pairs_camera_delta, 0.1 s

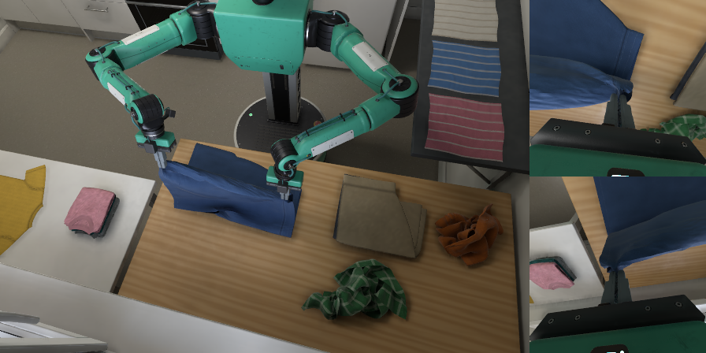R -340 -43 1119, 0 74 68, 97 16 -18, 2. L 69 64 1140, 5 60 80, 97 17 -19, 3. Base. Camera 1984, -9 -43 -90

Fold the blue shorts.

R: position x=+5 y=-10 z=+13 rotation rx=-1.3 ry=-0.3 rz=+0.3 grip=-2 | L: position x=+2 y=-2 z=+4 rotation rx=-1.6 ry=-0.2 rz=+0.3 grip=-3 | base forward=+0 left=+0 turn_left=+0.0
